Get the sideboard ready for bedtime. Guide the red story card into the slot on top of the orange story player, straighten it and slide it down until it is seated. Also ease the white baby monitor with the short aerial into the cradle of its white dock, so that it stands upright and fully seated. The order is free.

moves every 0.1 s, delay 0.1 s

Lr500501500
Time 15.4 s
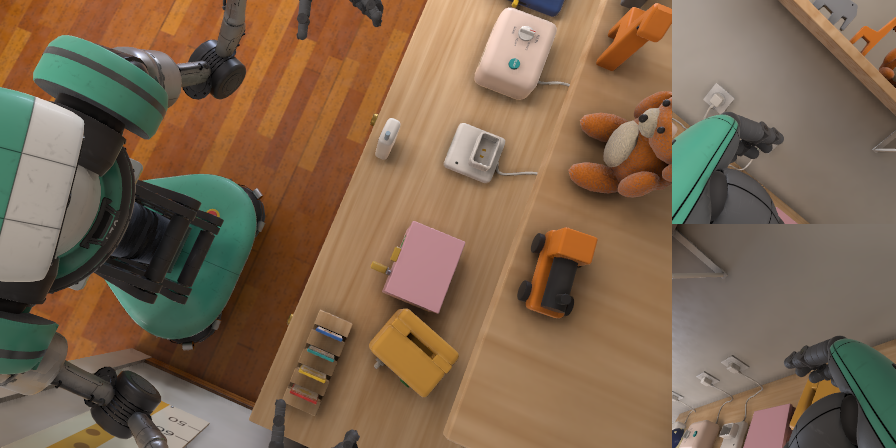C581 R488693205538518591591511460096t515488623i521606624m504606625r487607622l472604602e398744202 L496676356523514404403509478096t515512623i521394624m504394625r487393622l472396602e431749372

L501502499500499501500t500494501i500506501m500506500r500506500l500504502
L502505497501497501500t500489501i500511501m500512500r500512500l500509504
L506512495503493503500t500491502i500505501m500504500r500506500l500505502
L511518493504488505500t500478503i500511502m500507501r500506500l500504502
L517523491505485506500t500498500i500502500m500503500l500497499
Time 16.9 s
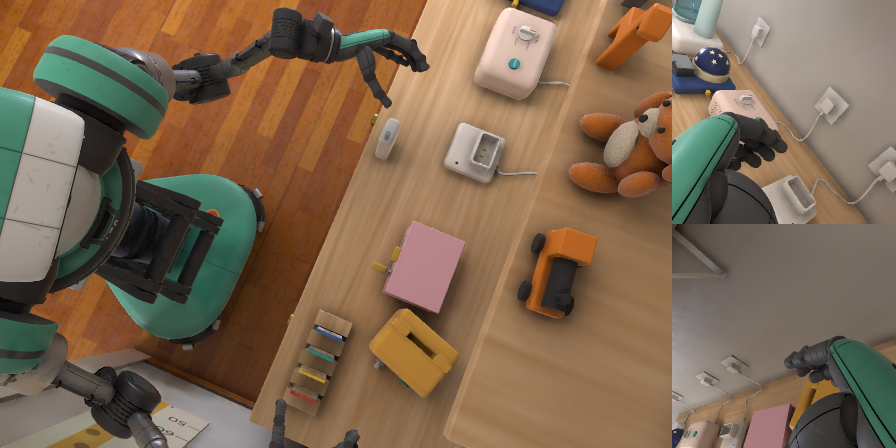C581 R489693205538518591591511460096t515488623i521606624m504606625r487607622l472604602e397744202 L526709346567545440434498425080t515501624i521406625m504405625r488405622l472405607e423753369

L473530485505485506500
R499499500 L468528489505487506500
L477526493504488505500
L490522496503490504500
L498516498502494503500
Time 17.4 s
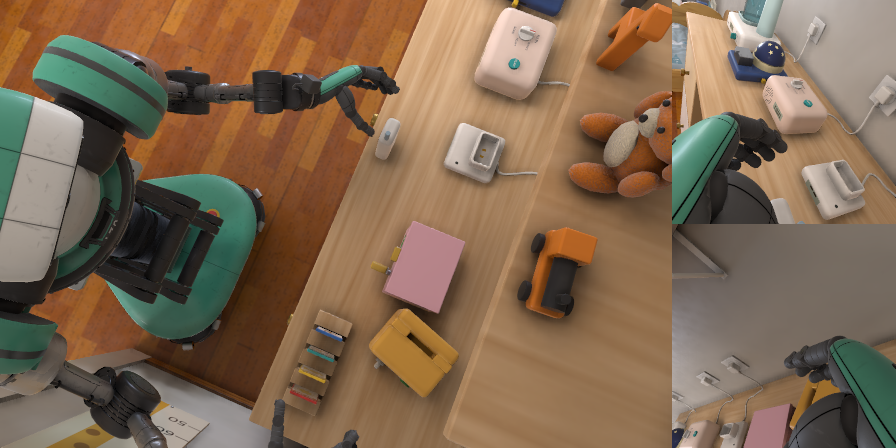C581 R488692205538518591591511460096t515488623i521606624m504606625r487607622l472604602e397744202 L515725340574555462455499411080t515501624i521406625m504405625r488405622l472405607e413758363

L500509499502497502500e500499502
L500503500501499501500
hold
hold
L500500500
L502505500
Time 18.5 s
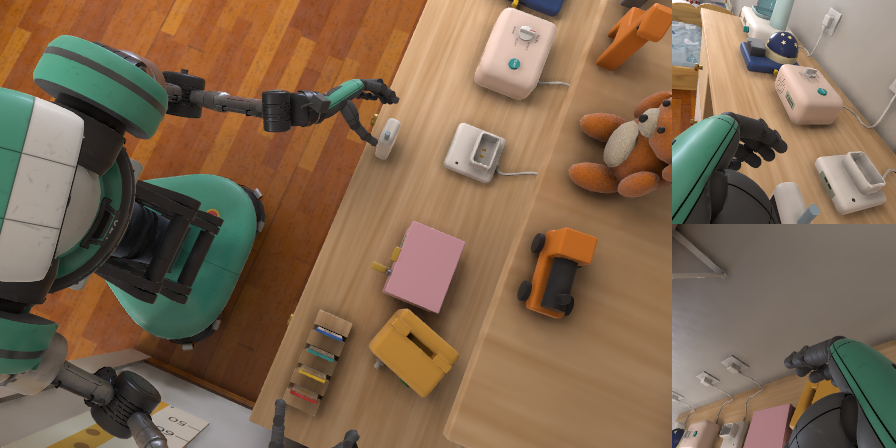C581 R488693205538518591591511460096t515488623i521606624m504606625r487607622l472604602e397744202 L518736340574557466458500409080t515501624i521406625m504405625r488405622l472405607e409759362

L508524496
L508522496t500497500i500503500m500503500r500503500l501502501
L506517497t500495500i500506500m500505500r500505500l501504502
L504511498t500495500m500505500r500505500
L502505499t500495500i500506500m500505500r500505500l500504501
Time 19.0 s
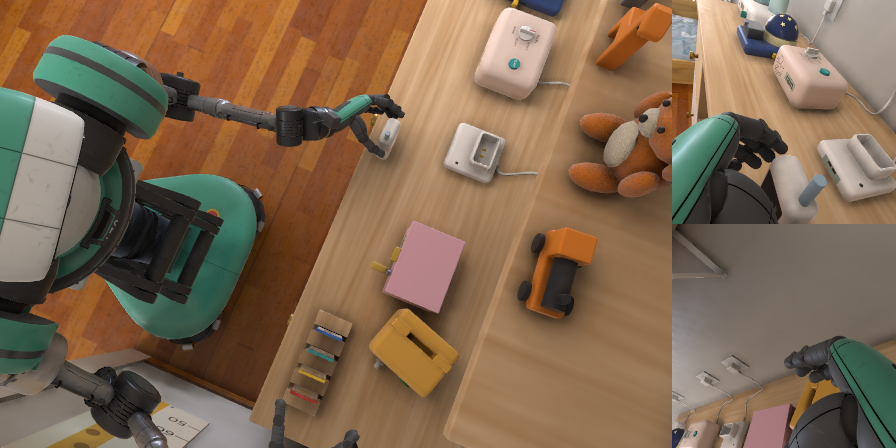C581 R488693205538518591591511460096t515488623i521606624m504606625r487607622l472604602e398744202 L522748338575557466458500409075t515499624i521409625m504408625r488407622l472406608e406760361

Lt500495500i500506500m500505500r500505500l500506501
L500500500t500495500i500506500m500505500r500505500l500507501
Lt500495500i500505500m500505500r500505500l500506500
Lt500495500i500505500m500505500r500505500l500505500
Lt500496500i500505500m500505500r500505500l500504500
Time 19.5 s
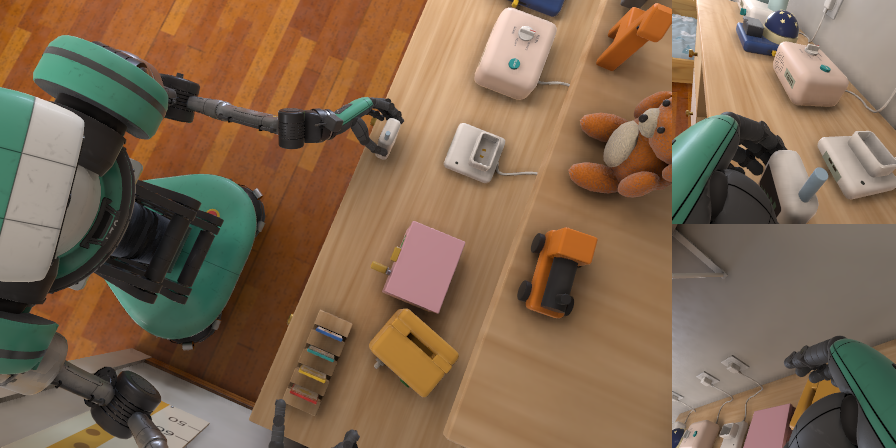C581 R488693205538518591591511460096t515488623i521606624m504606625r487607622l472604602e398744202 L523750337575557466458500409060t515492624i521417625m504415625r488415622l473416609e405760361

Lt500501500i500500501m500505500r500505500l500505500
Lt500493500i500503500m500501500r500505500l500503500
L499498500t501475497i500511499m500504499r500502500
L499492500t503458490i499520496m500508498r500504499
L500484500t503455488i499522496m500510498r500505499
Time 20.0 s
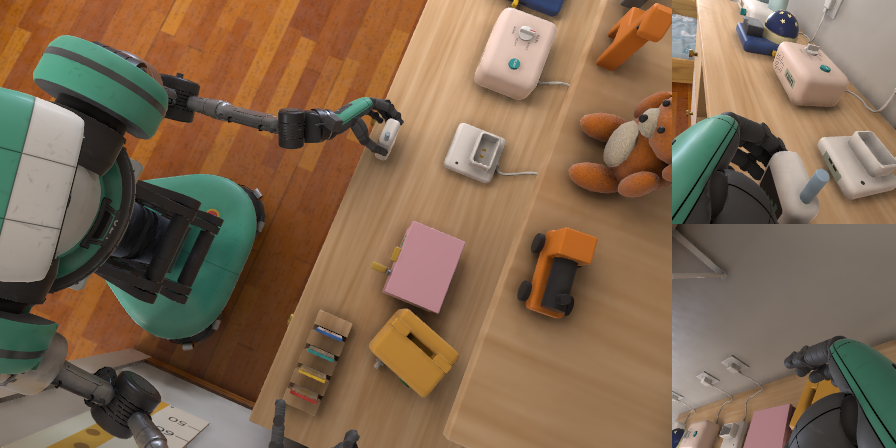C581 R488693205538518591591511460096t515488623i521606624m504606625r487607622l472604602e398744202 L523749337574557466458500409056t515490624i521420626m504419625r487420622l473422609e405760361

L500474500t503456487i499525494m500513497l500501500e515498502
L500465500m501514497l500502500e522497502
L501455500500501500500e531496500
L505449500e541494496
L519454498500500500500e550489492
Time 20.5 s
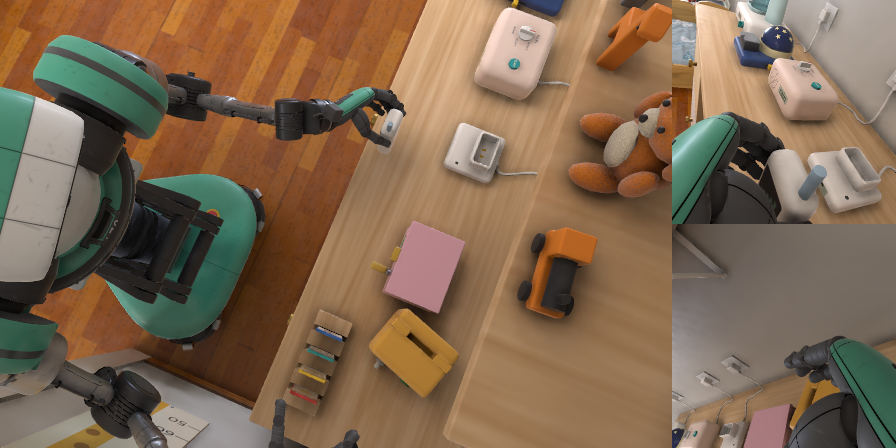C581 R488693205538518591591511460096t515488623i521606624m504606625r487607622l472604602e398744202 L523735337574557466458500409053t516488625i520419625m504419625r487419622l473423609e414759361

L535466495e553485489
L549483493500499500500e547483487
L555495492e540484486
L557501492500499499500e535483485
L557504493500498499500e533482484
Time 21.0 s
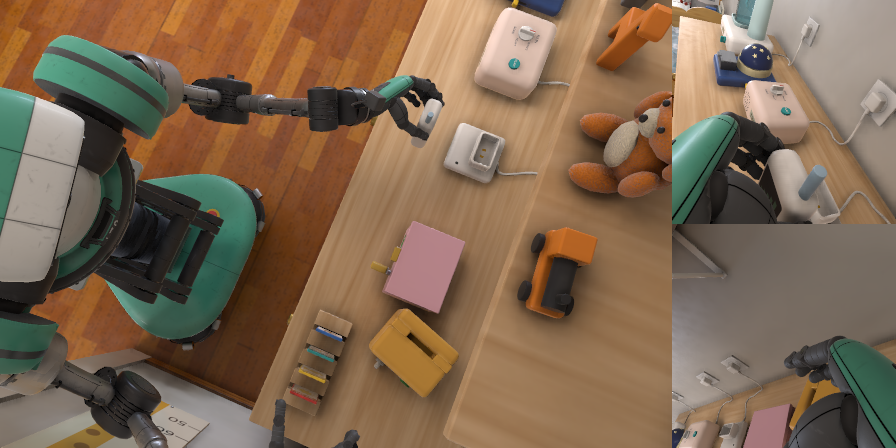C581 R488693205538518591591511460096t515488623i521606624m504606625r487607622l472604602e398744202 L542721335575558467459500409053t516488625i520419625m504419625r487419622l473423609e439752355

L557504492t501457487r501506499e532479483
L555506492500499500500e530478483
L546513493
L535520495500499499500
L522520496
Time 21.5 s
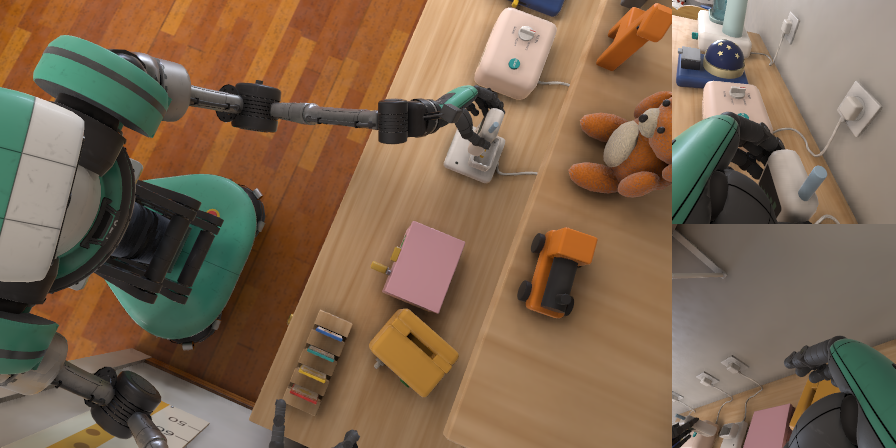C581 R489693204538518591591511460096t515488623i521606624m504606625r487607622l472604602e397744202 L569724333575558468461500408053t515488625i520419625m504419625r487419621l473423609e454741348

L511515498
L504509499
hold
hold
hold
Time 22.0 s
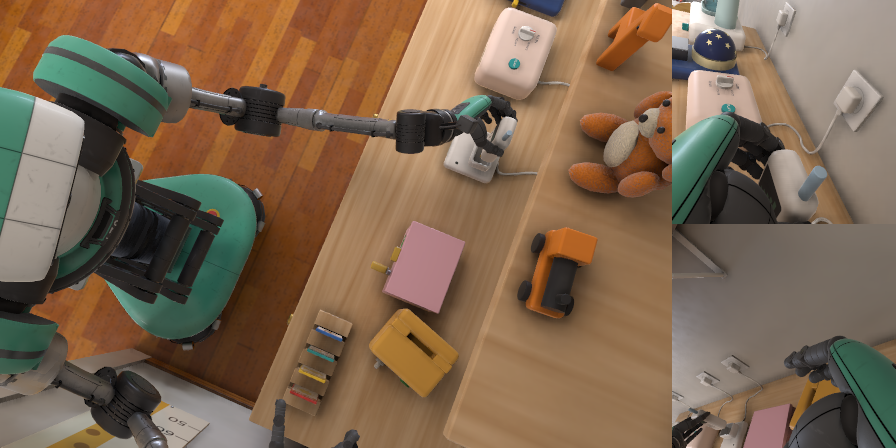C581 R488693205538518591591511460096t515488623i521606624m504606625r487607622l472604602e398744202 L576731332576557469462500407053t515488625i520419625m504419625r487419621l473423609e456740345

L500503501
L500507503501501501500
L500511504
L500511504501501500500
L499512502501501500500
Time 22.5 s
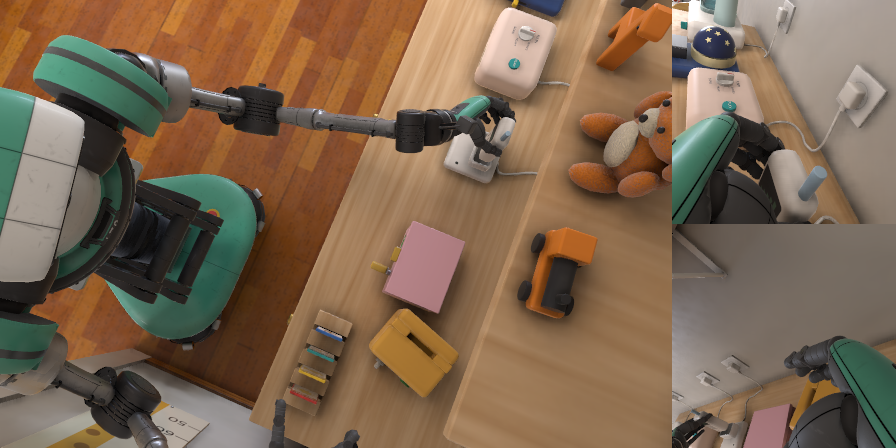C581 R488693205538518591591511460096t515488623i521606624m504606625r487607622l472604602e398744202 L576734333575558469461501408053t515488625i520419625m504419625r487419621l473423609e455741346

L499512501
L499512500
L500512500
L500510500
L500508500
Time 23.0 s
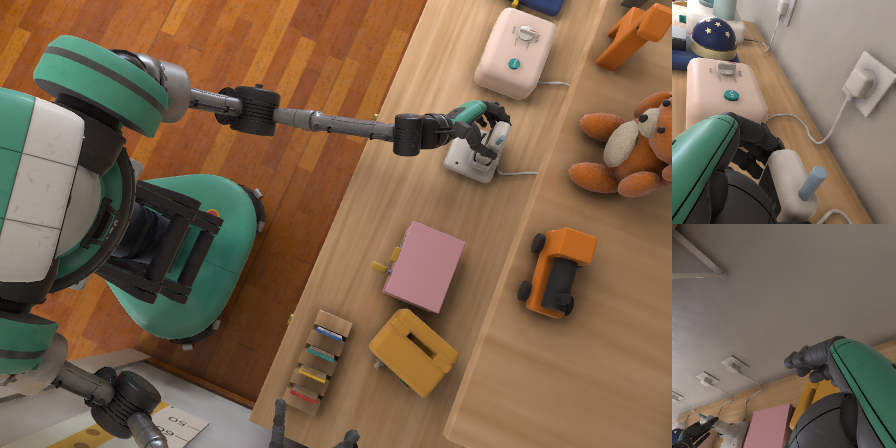C581 R488693205538518591591511460096t515488623i521606624m504606625r487607622l472604602e398744202 L576740334575558469460501408053t515488625i520419625m504419625r487419621l473423609e453743347

hold
hold
L499500500
hold
Lt500467492i501519497m500510498r501505500
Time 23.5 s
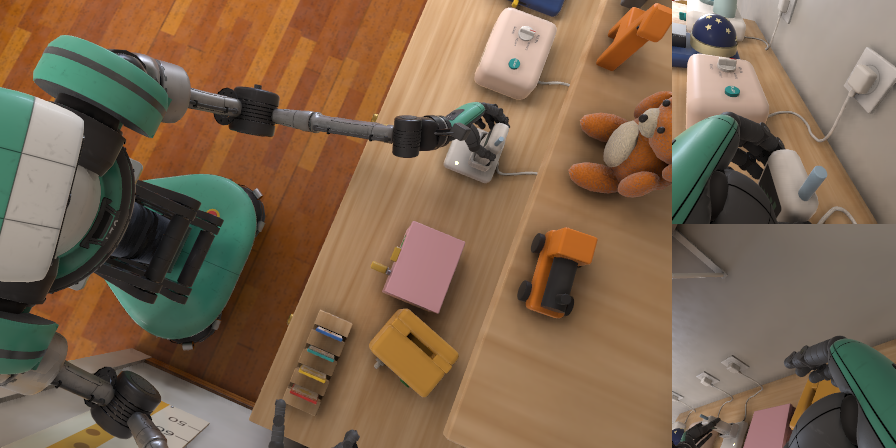C581 R488693205538518591591511460096t515488623i521606624m504606625r487607622l472604602e398744202 L576742333575558469460502408053t515488625i520419625m504419625r487419621l473423609e452744347

Lt499488499i500507500m500504500r500502500
Lt500501500i500499500m500499500r500499500l500499500
Lt500501500r500499500l500498500
Lt500501500i499498500m500498500r500498500l500497500
L500500500t500501500i499498500m500498500r500497500l500497500
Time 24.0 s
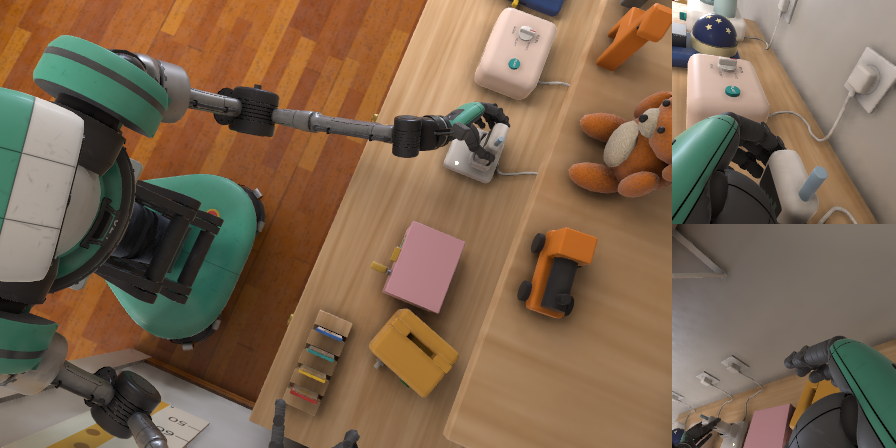C581 R488693205538518591591511460096t515488623i521606624m504606625r487607622l472604602e397744202 L576742334575558469460501408058t516491625i521418625m504417625r487418622l473422609e452744347

Lt500505500i500494500m500494500r500494500l500493500
Lt500510499i500490500m500489500r500490500l500487499
Li501491500r500491500l500487498
Lt500505500i501496500m500495500r500495500
L499498500t500500501m500501500r500499500
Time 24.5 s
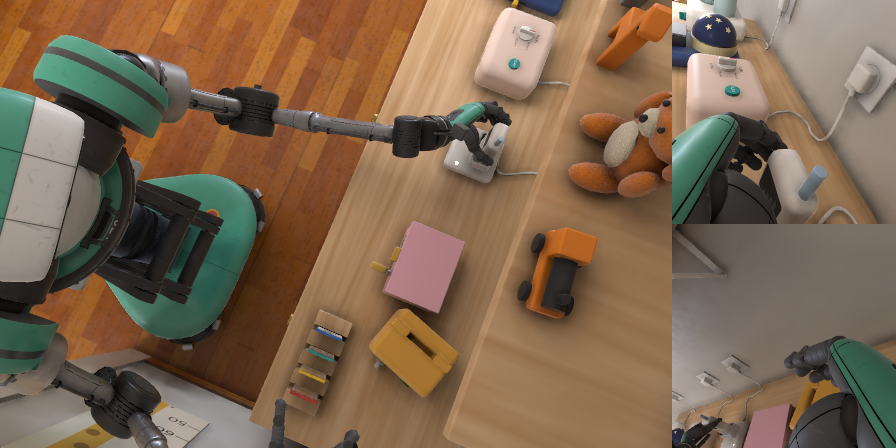C581 R488693205538518591591511460096t515488623i521606624m504606625r487607622l472604602e397744202 L576742333575558469460501408078t515500624i520407626m504407625r487407622l472407608e452744347

L497492502m500501500
L493484503t500502500i500497500m500497500r500497500l499495498e500499507
L488473506t500508500i500491500m500491500r500491500l500493497
L484464507t500512499i500491500m500488500r500488500l500492497
L481459508i500493500l500492496
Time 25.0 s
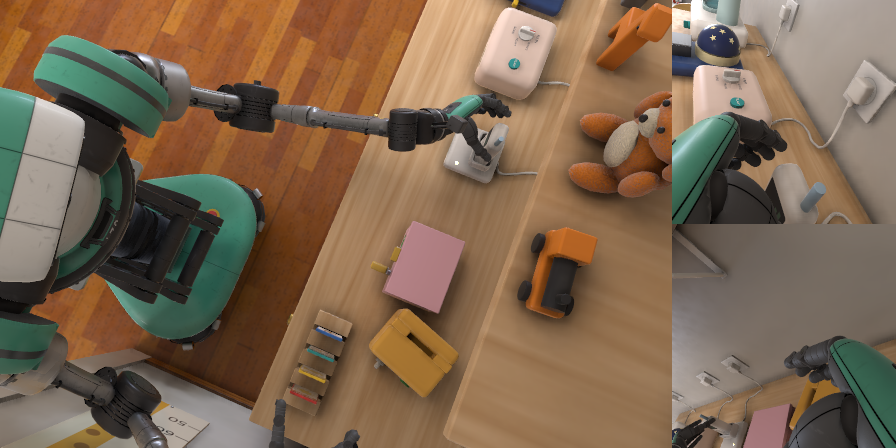C581 R488693205538518591591511460096t515488623i521606624m504606625r487607622l472604602e398744202 L572734335575558469460501408088t515505625i521401626m504402626r487401622l473403606e452743349

L479460506501501500500i500496499l499494497
L473467498505504498500
L469474491509507496500e489505517
L469484486511509495500
L474490486510508495500
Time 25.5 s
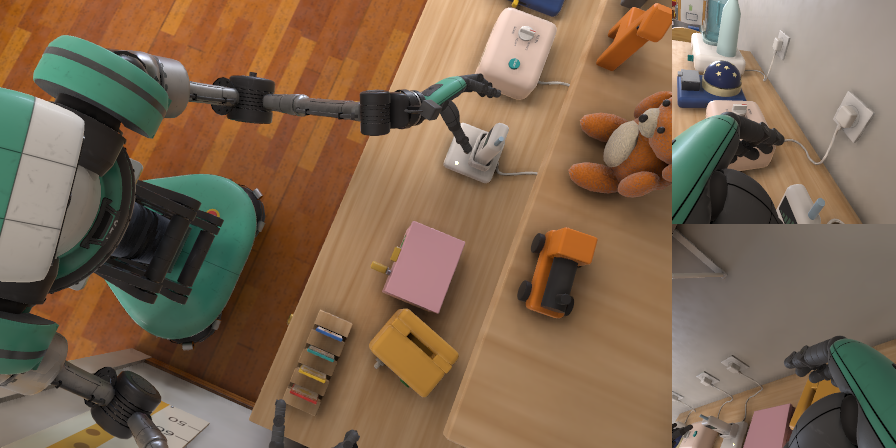C581 R488693204538518591591511460096t515488623i521606624m504606625r487607622l472604602e398744202 L559717334575558469455511411096t515511623i521395625m504395625r487395622l472396603e450744353

L482496489508506497500
L490498493505504498500
L495499497
hold
hold
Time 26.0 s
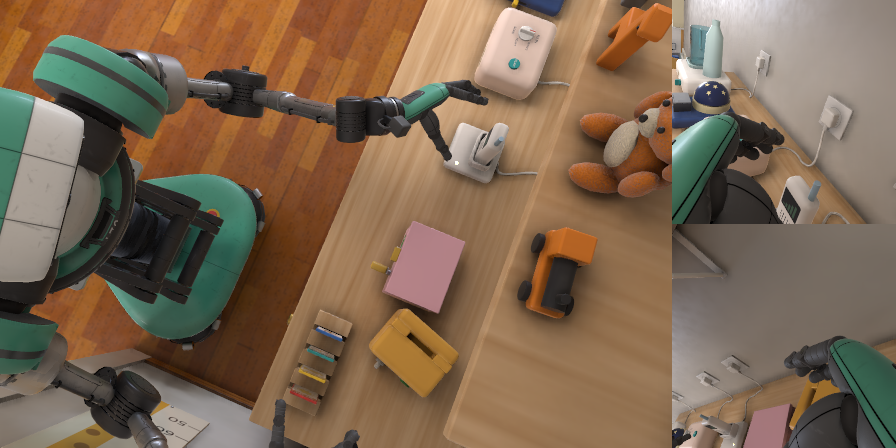C581 R488693205538518591591511460096t515488623i521606624m504606625r487607622l472604602e397744202 L553715330575558469449521417096t515511623i521395625m504395625r487395622l472396603e446746358

hold
hold
Li501499500r500508501l500502501
Lt500501500m501499500r500538495l502520507
Li502499500m502499500r502562470l506551498
Lm502499500r503554450l508562471
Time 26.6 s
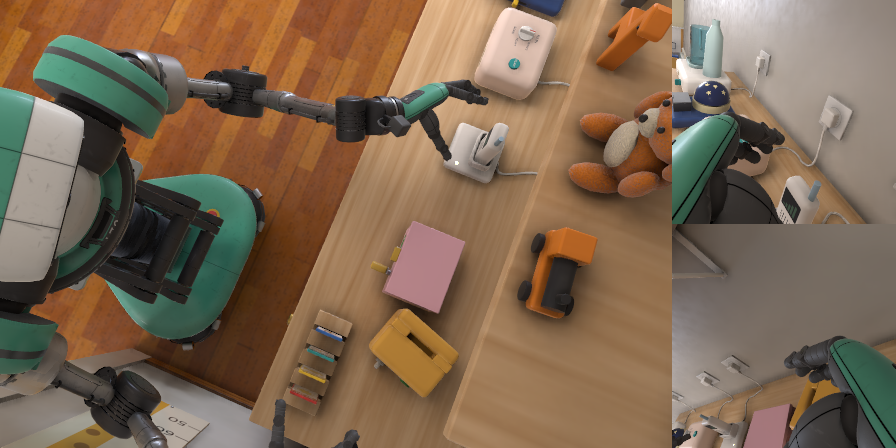C581 R488693205538518591591511460096t515488623i521606624m504606625r487607622l472604602e397744202 L553715330575558469449521417096t515511623i522395625m504395625r487407623l472401605e445746358

Lr502527454l504543454
Lr501506474
Ll500500481
Lr500500498l501499494
R500498499500501499500 L498500497501501500500t500495501i500508501m500505500r500499496l501500496
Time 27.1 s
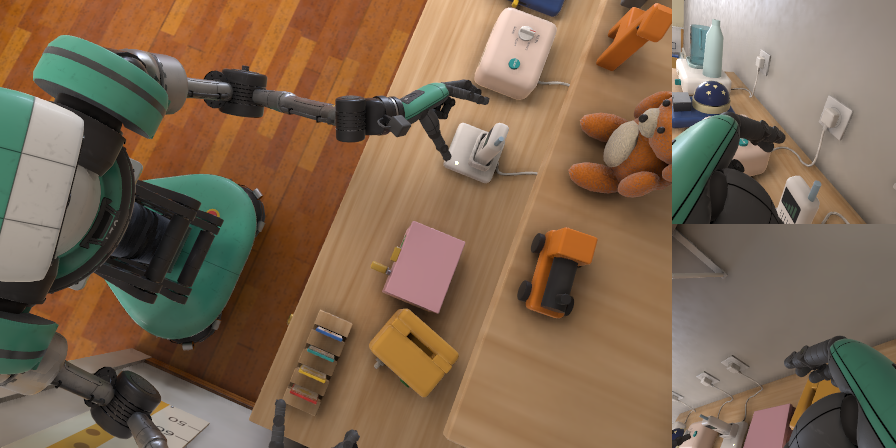C581 R488693205538518591591511460096t515488623i521606624m504606625r487607622l472604602e397744202 L553715330575558469449521417096t515512623i523394624m506394625r490461570l478461564e445746358

R501496498501502498500 L494500493503503499500t500489501i500513501m500511500
R503492496502503496500e499500500 L488500487507505497500t500489501i500514501m500512500
R505487493504505494500e496500496 L482501480511508495500t499487500i500511500m500512500
R507483490505508492500e496500496 L478501473513510494500t499488500i500511500m500512500
R508481488506509491500 L476502471514511493500t500488500i500510500m500512500
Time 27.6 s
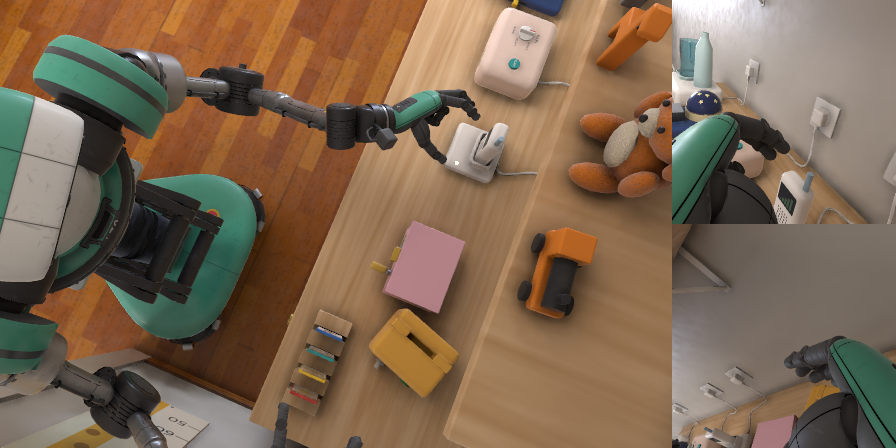C581 R490689203543513589589508456096t515488623i521606624m504606625r487607622l472604602e397744202 L548716324575558469444531423076t515500624i523410626m506407625r490460566l479461560e443747360

R508479488506510490500e503501504 L475501471515512493500t500487500i501511500m500512500
R508479489506509490500e500501500 L475502470515512494500t500489500i501511500m500512500
R508482491505508491500e499500499 L475502470515511494500t500490500i500512500m500512500
R507485491505507493500e501500502 L475502470514511493500t500491500i500513500m500512500
R505489494504506495500 L475502470514512493500t500491500i500506500m500507500
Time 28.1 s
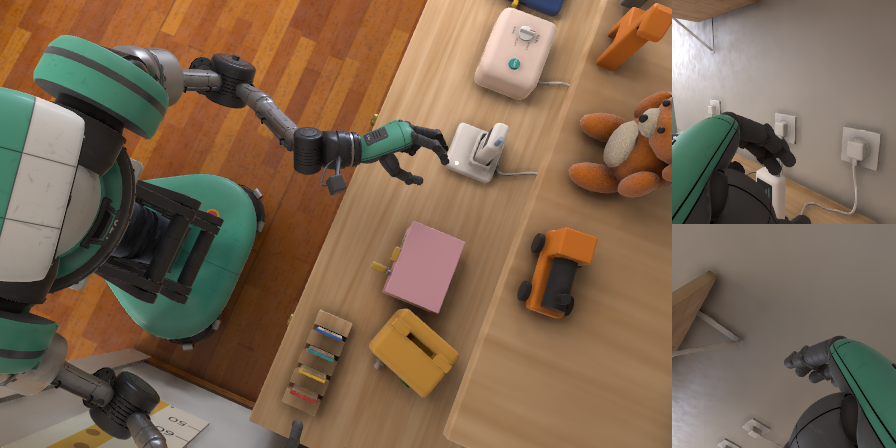C581 R495679197557496582582499443096t515488623i521606624m504606625r487607622l472604602e397744202 L536717309575558469436555447041t515482624i524427626m506425626r490460566l479461560e437748366

R503493497502504497500 L475501470515512494500t500491500i500505500m500506500e499495512
R501496499501502498500 L475501470515512494500t500497499i499504499m500503499
R500498499 L475501470514512494500t502485496i499510497m500510497r500500498l500499498
L475502470514512494500t500499500i500501500m500501500r501500500l500499500
L475501470515512493500t501488497i499505499m500505498r500500499l500500499
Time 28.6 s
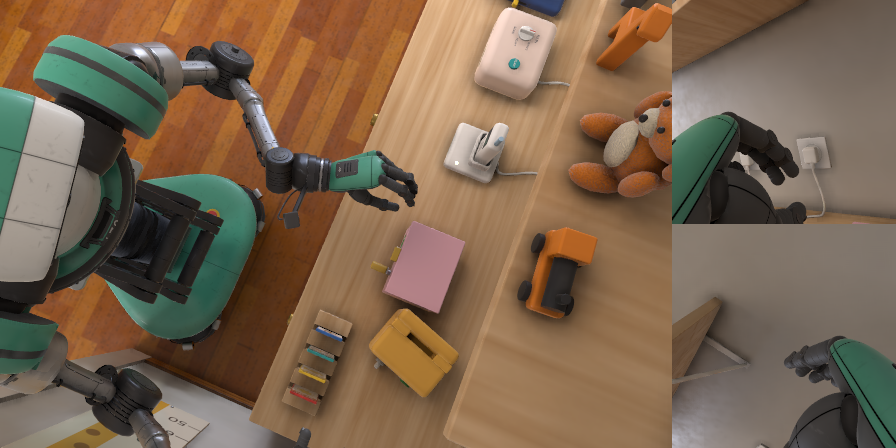C581 R496675195561490578578497438096t515488623i521606624m504606625r487607622l472604602e398744203 L523718293575558469435572477018t515471623i523438625m506436625r490460566l479461559e436746371

L475501470515512493500t499505502i501495502m500496502r500500501l500501501e507494503
L475502470515512494500m500498501e508494502
L475502470514511494500e509495499
L475501470514512494500i500498500e508496496
L475501470515512493500e509497494
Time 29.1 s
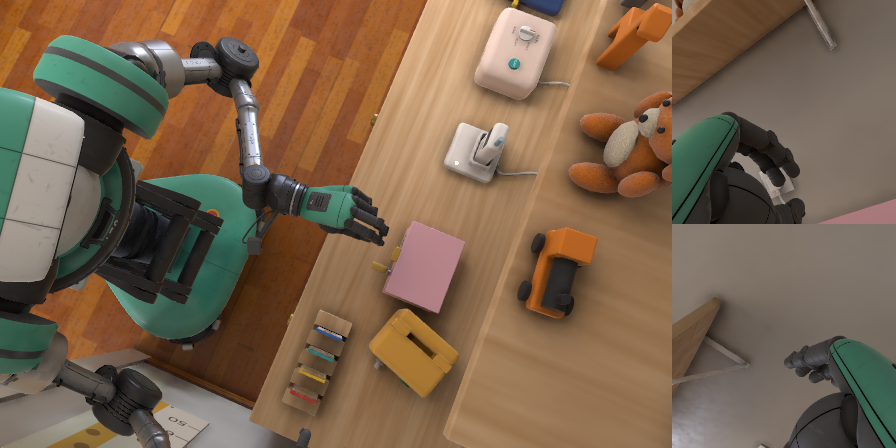C581 R496675195561490578578497438096t515488623i521606624m504606625r487607622l472604602e398744203 L510719278575558470442581510018t515470624i524436626m506436625r490460566l478461559e439744371

L475501470515512493500e510497492
L475502470514512494500e512497490
L475502470514512494500e513497488
L474502470515512494500e513497486
L474501470515512494500e513496484
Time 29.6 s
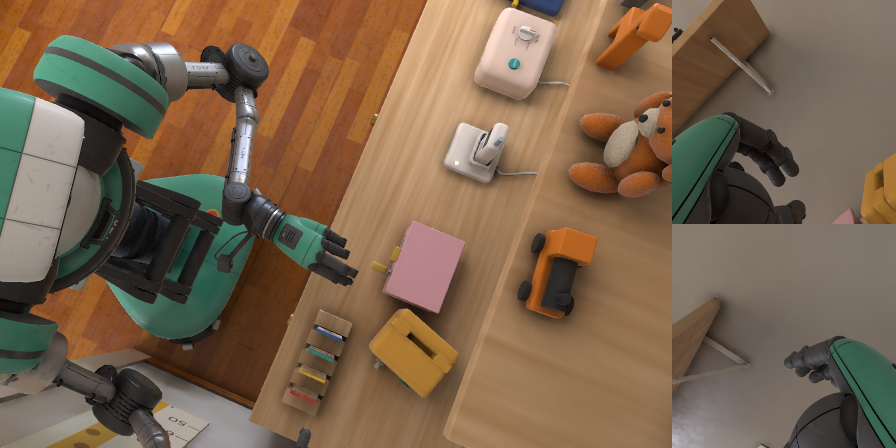C581 R496675195561490578578497438096t515488623i521606624m504606625r487607622l472604602e398744203 L498721262576558469457579542020t515470624i524435626m506436625r490460566l478461559e445743367

L474501470515512494500e514495482
L474502470514512494500e514495480
L475502470514512494500
L475502470515512493500
L474502470515512493500
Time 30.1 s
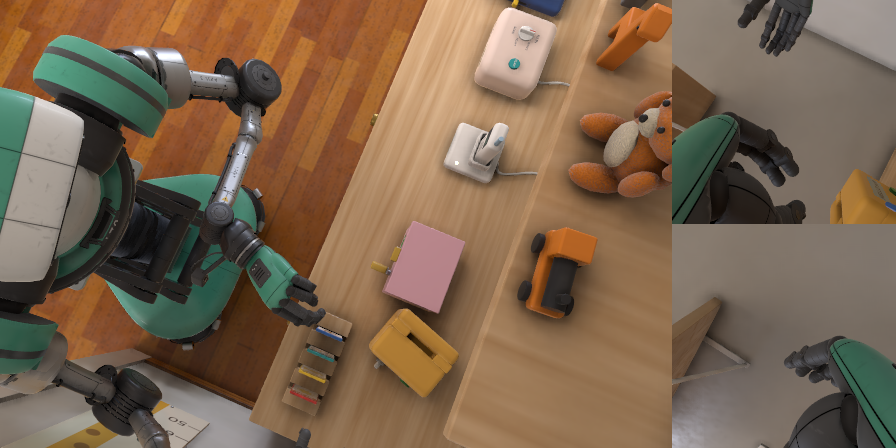C581 R496675195561490578578497438096t515488623i521606624m504606625r487607622l472604602e398744203 L485722246576558469476568569020t515470624i524435626m506436625r490460566l478461559e452741357

L474501470515512494500
L474501470515512494500
L474501470515512494500e514487469
L475502470515512494500e513486469
L475502471514512494500e512485468
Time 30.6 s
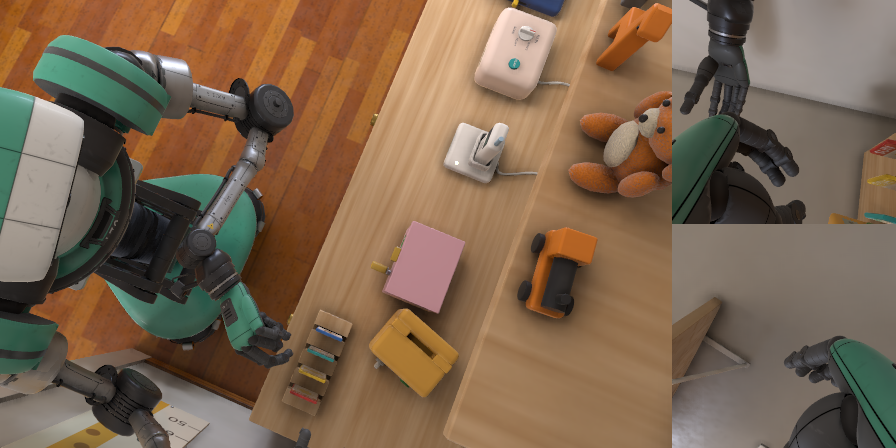C581 R496675195561490578578497438096t515488623i521606624m504606625r487607622l472604602e398744203 L472723231576557469499548588020t515470624i524435626m506436625r490460566l478461559e459737342

L477505473514512494500
R500499500 L481508475515512494500
L486513478515512494500
L491519483515512494500
L497523488514511494500
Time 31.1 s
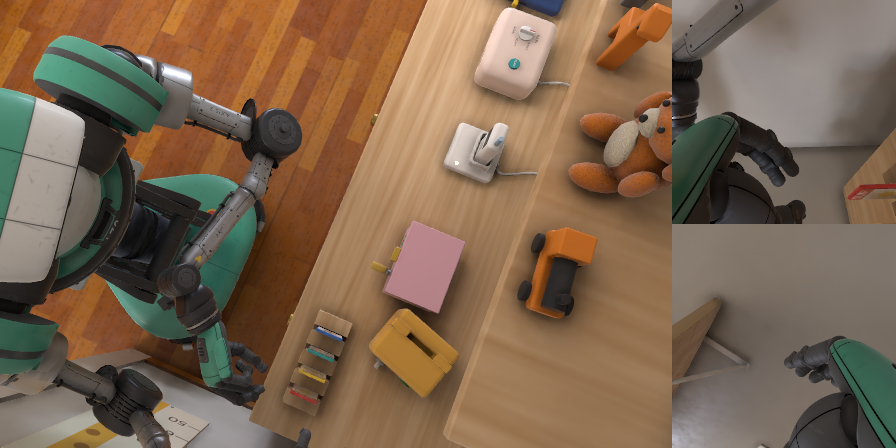C581 R496675194561490578578497438096t515488623i521606624m504606625r487607622l472604602e398744203 L462727217576558469522522595020t515470624i524435626m506436625r490460566l478461559e464730327

L502524491512510495500
L503521495509508496500
L503514498506505497500
L502508499503503498500
hold
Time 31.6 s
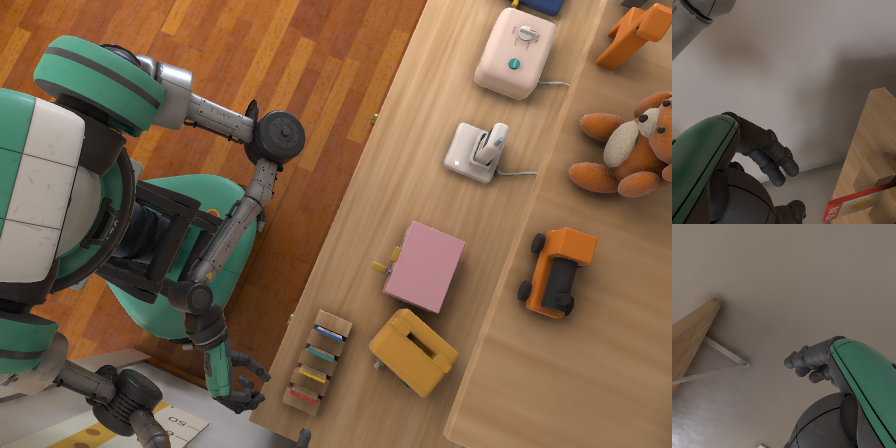C581 R497675194561490578578497438096t515488623i521606624m504606625r487607622l472604602e398744203 L462737213576557468538501593020t515470624i524435626m506436625r490460566l478461559e465726325

L500501500
hold
hold
L504503499500500501500
L509508497
L516514495501499501500
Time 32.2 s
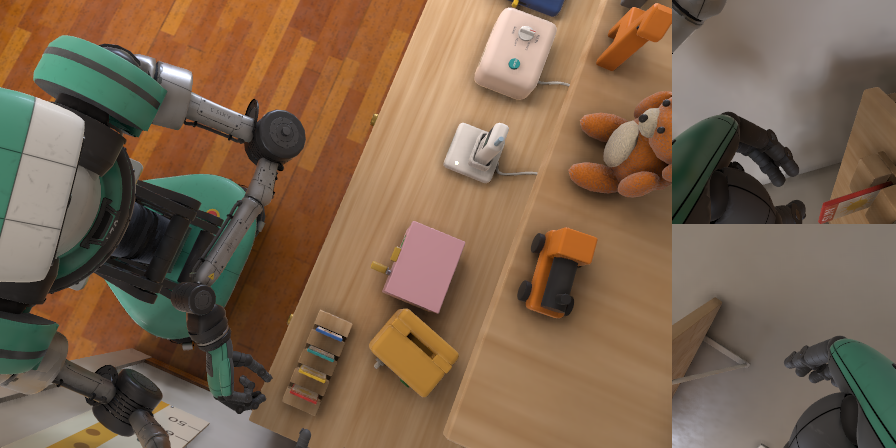C581 R496675194561490578578497438096t515488623i521606624m504606625r487607622l472604602e398744203 L463739212576557468539500592020t515470624i524435626m506436625r490460566l478461559e465726326

L520517494
L521517493
L520516493
L518514492
L517513492t500497500i500503500m500503500
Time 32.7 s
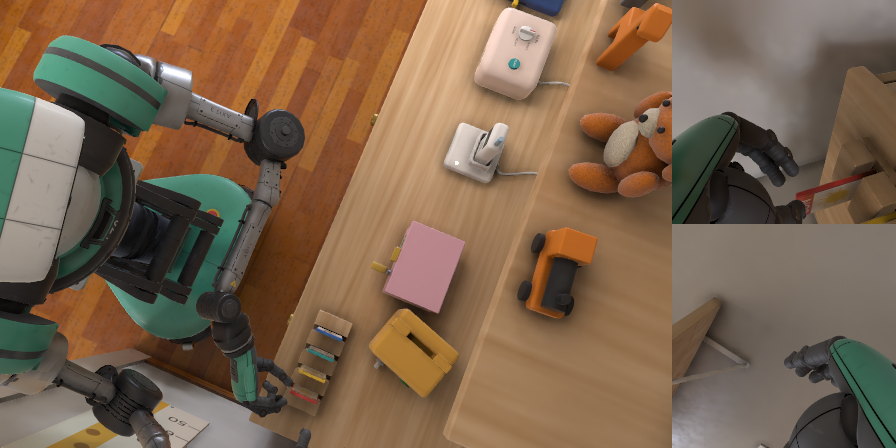C581 R496675194561490578578497438096t515488623i521606624m504606625r487607622l472604602e398744203 L473747210575558469538500593020t515470624i524435626m506436625r490460566l478461559e465727326

L513510494t500494500i500506500m500505500
L509507496
L504503498t500495500i500506500m500505500
Lt500495500i500506500m500505500
L499500500500500501500i500506500m500505500
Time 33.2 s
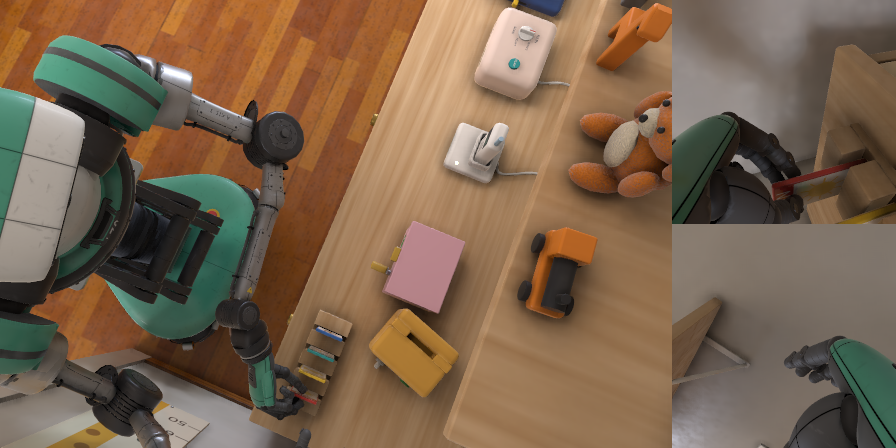C581 R496675194561490578578497438096t515488623i521606624m504606625r487607622l472604602e398744203 L479752207575558469538500593008t515465624i524441626m506441625r490460566l478461559e465728326

Lt500495500i500506500m500505500
Lt500497499i500502499m500501499
Lt501492497i499504498m500502498r500500499l501499499
Lt502487495i498505497m500504497r500500497l501499497
Lt502486495i498507497m500506497
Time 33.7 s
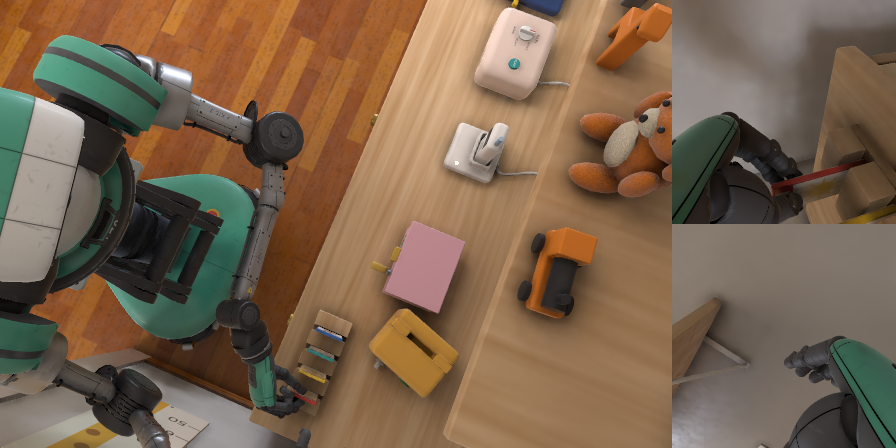C581 R496675194561490578578497438096t515488623i521606624m504606625r487607622l472604602e398744203 L479752207575559469538500593003t515463625i524446626m506445625r490460566l478461559e465728325

L500498501r500500497
L500492501r500500497l500500498
L500484500l500500498e505490499
L500475500r500500497l500499498
L500468500r500500497l501499498
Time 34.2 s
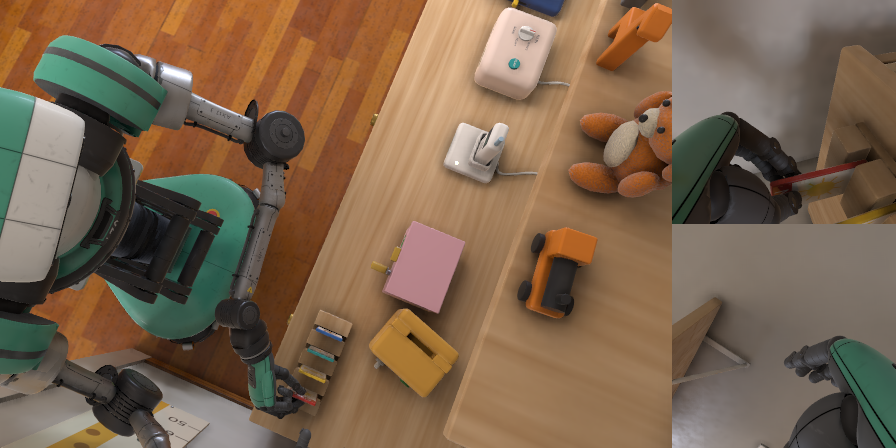C581 R497675194561490578578497438096t515488623i521606624m504606625r487607622l472604602e398744203 L479749207575559469538500593001t515462624i524446626m507445625r490460561l479460555e465726325

L499458501
L500450501r500499497l500499498
L509447505500502499500
L519453509500503500500
L534469515500505500500r499499499l500499498
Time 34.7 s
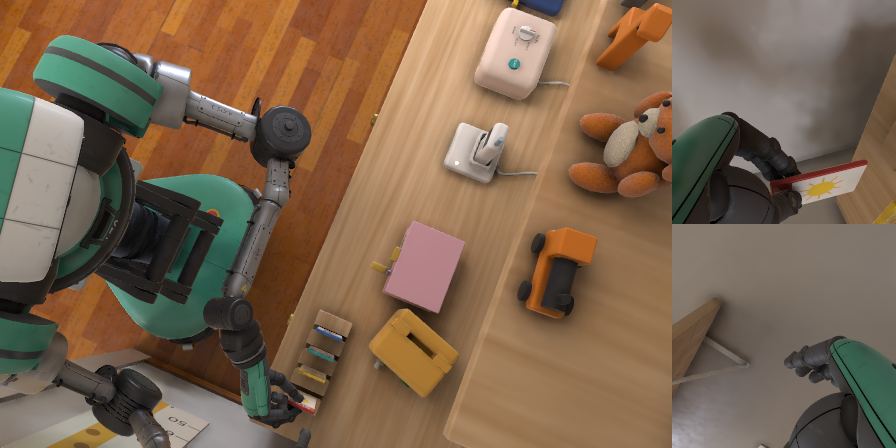C581 R496675194561490578578497438096t515488623i521606624m504606625r487607622l472604602e398744203 L480727208575558469539500592001t515462624i524446626m507445625r490459558l479459552e470716324

L545486519500507500500
L552498522500508500500
L553502523500509500500r500499499
L552504523500509500500
L552504522500509500500
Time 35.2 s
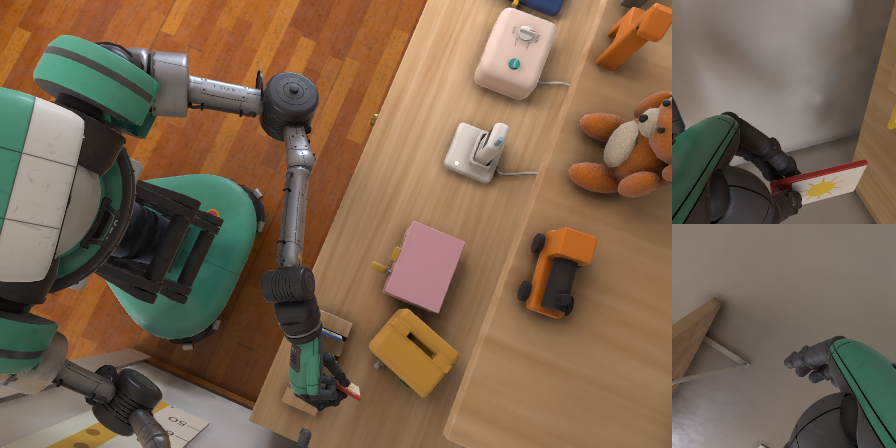C581 R497675195561490578578497438096t515488623i521606624m504606625r487607622l472604602e398744203 L502719217570558460549500587001t515462624i524446626m507445625r490458556l478458551e474709336

L552504522499508500500
L551504521499508500500
L544505519500508500500
L537503516500507500500
L526502511500505499500
